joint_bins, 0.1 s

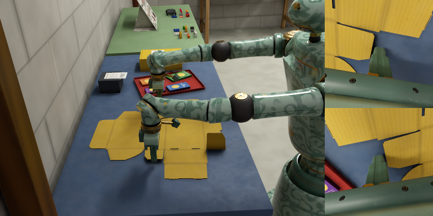R joints 100 9 -79 27 113 -108 53, 713 -205 36, 0 -1 -100, 2 100 -1, 0. L joints 101 8 -84 23 116 -106 48, 715 211 36, 0 1 -100, 1 100 1, 0. Torso joints 187. Base. Camera 617 1137 768, 5 -87 -50, -100 -4 -5

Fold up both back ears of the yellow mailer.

125 129 128 128 126 132 126 0 126 126 128 124 126 132 124 1 128 128 128 128
